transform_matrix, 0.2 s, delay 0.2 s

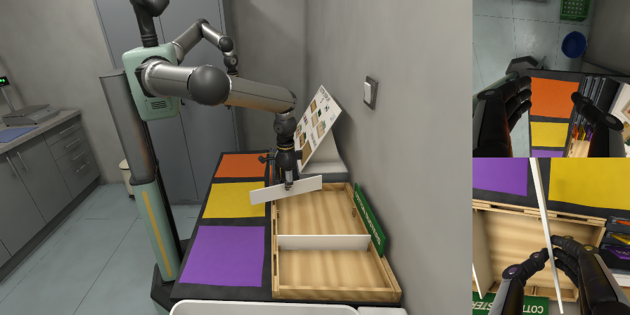R 470 -413 132, 0 1 -100, 5 100 1, 1, tips 0 -10 145, 23 7 146, 0 9 147, -23 11 147. L 401 233 272, 1 0 -100, 96 -27 0, 65, tips 0 42 145, 23 -40 147, 0 -40 147, -23 -40 147. Base. Camera 216 -1206 682, 9 89 -45, 98 -16 -11
right matrix: -0.999 0.051 -0.002 0.470 0.051 0.999 0.013 -0.413 0.003 0.013 -1.000 0.132; gripper: 0.001; thumb: 0.000 -0.010 0.145; index: 0.023 0.007 0.146; middle: 0.000 0.009 0.147; ring: -0.023 0.011 0.147
left matrix: 0.266 0.964 0.005 0.401 0.964 -0.266 0.004 0.233 0.005 0.004 -1.000 0.272; gripper: 0.065; thumb: 0.000 0.042 0.145; index: 0.023 -0.040 0.147; middle: 0.000 -0.040 0.147; ring: -0.023 -0.040 0.147
base: 0.000 0.000 0.000

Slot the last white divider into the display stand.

right matrix: -0.952 0.306 -0.009 0.542 0.305 0.951 0.041 -0.455 0.021 0.037 -0.999 0.117; gripper: 0.000; thumb: 0.000 0.006 0.138; index: 0.023 -0.001 0.142; middle: 0.000 -0.002 0.142; ring: -0.023 0.002 0.143
left matrix: 0.266 0.964 0.005 0.402 0.964 -0.266 0.002 0.233 0.003 0.004 -1.000 0.271; gripper: 0.064
